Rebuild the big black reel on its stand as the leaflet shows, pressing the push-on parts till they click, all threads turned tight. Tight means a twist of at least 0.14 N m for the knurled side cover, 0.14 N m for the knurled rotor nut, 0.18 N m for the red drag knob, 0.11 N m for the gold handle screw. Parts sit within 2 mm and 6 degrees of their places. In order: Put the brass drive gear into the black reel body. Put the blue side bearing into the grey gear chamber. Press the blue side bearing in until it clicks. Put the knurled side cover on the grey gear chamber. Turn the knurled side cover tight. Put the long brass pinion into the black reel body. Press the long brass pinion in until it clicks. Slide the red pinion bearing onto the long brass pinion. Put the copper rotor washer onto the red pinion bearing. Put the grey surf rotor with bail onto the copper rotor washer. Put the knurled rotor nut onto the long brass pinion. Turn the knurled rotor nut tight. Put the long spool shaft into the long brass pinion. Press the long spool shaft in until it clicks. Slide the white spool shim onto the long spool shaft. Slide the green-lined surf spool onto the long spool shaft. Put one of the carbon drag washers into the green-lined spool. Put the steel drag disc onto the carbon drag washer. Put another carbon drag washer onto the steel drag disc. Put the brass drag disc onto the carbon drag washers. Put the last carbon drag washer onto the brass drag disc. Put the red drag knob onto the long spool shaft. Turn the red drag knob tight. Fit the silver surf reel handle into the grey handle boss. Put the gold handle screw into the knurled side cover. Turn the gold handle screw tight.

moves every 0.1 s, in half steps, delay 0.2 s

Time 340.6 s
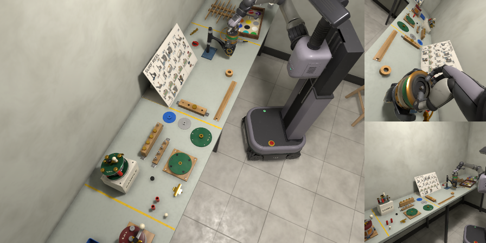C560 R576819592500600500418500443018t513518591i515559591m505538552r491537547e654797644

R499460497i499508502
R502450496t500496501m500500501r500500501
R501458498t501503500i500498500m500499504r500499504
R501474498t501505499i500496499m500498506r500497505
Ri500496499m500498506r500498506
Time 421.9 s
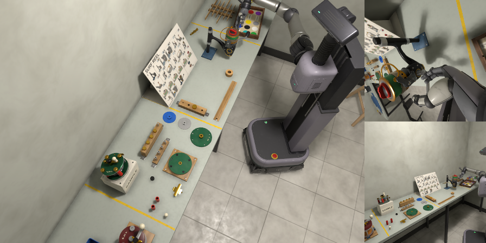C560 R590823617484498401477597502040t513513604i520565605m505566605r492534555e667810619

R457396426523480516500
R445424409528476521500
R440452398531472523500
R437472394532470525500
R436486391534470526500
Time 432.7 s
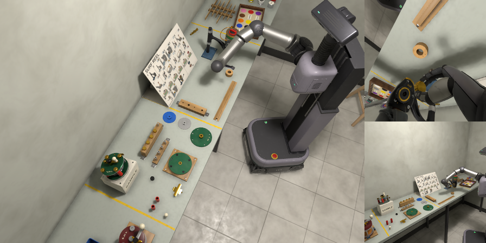C560 R568850570544503590482598505021t512523604i519557605m505556605r492536547e602785565

hold
hold
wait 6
R507498508
R514498516
R517498524
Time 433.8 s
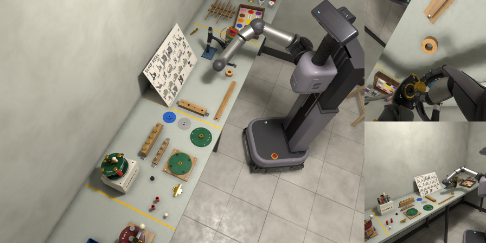C560 R570850573543500590484598507021t512523604i519557605m505556605r492536547e603784567

R517496524
R512498520
R509498513
R507498508
R505498507
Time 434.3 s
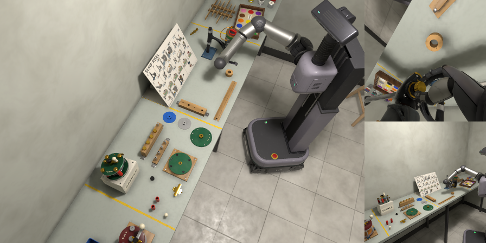C560 R572850578543500590484598507021t512523604i519557605m505556605r492536547e605783570

hold
R504498502
hold
hold
R504498502
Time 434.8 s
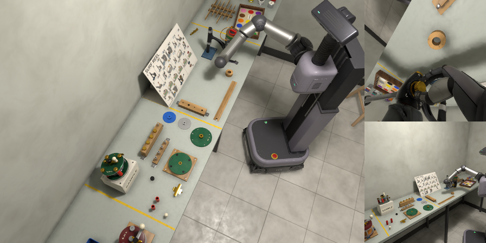C560 R573850579543500590484598507021t512523604i519557605m505556605r492536547e605782572

R504498504
R505498507
R506498505502500505500
R504498504517500533500
R504498502532500565500e509476496
R504500502544500590500
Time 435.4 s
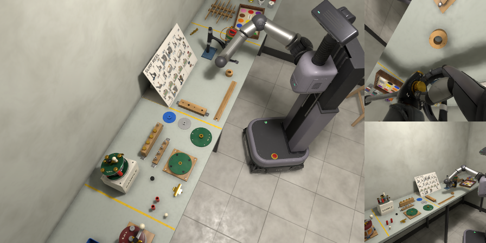C560 R574850581543500590484598508021t512523604i519556605m504556605r492536547e606782573

R504500502549498601500e500480473
R502500501549498606500t503516495i499493498m501493498
R502500501549498606500e484490429
R502500501549498606500e478496397
R502500501548500600500t502512497i499495499m500494498e478506376
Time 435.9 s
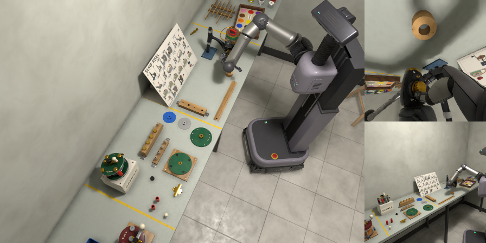C560 R574850581543499590436570531021t511523604i520556605m505556605r492536547e606778569

R502498501535500576500t501504499i500498499m500498499
Rt500499500i500501500m500501500
Rt500498500i500502500m500502500
Rt500497500i500504500m500503500
Rt501496500i500504500m500504500
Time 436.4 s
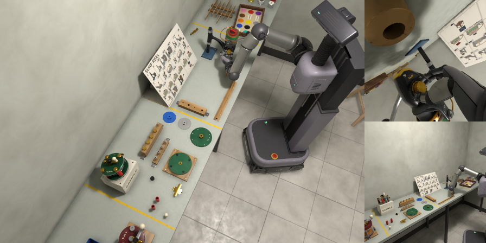C560 R574850581543500590410511542023t511522604i520556605m506557605r492536547e603778550

Rt501492500i500507500m500506500r500499504
Rt501494500m500505500
Rt501496500r500499504
Rm500502500r500499504
Rr500499504
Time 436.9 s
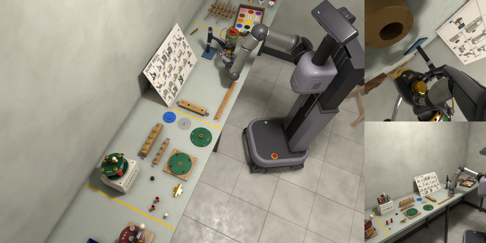C560 R574850581543500590410509542037t511514604i520564605m506564605r492535550e603778550

hold
Rr500500502
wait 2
R493500501
R484500505
R478500509
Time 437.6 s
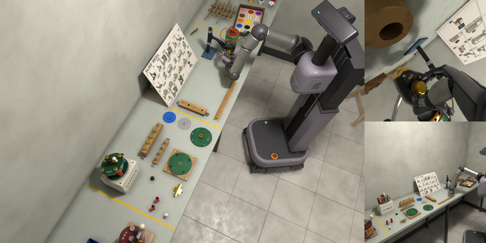C560 R574850581543500590410509542039t512513604i520565605m506566605r492534555e603778550

R476500508
R481508506
R484516505
R483520507t501507500
R478518509t502511500
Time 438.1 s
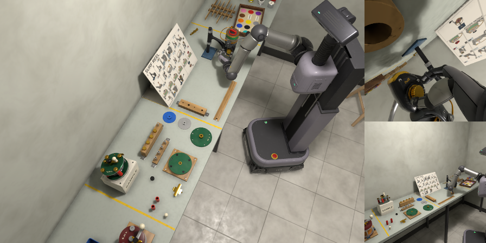C560 R570850582543500590410509543046t512507604i520565605m506566605r492534555e602780550

R475508510t502513500
R474498511t500516499
R477486511t497517499
R483476507t494513498
R494470504t492508499
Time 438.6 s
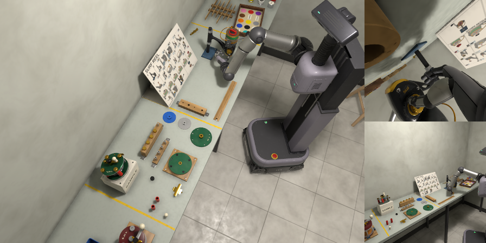C560 R567854584543500590410509543044t518509605i520565605m506566605r492534555e601783550

R504472497t497498500
R512476495t499493501
R518482491t501492501
R524490488t501491501
R530498486t501490501
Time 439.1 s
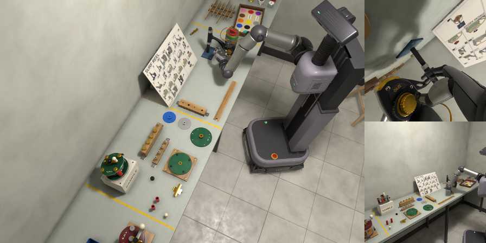C560 R565849585543500591410509542032t512521603i520565605m506566605r492534555e602780550

R529510488t502487501
R525520490t505485502
R516526495t508483502
R507532499t513485502e490524502
R495528506t516493501e488528505
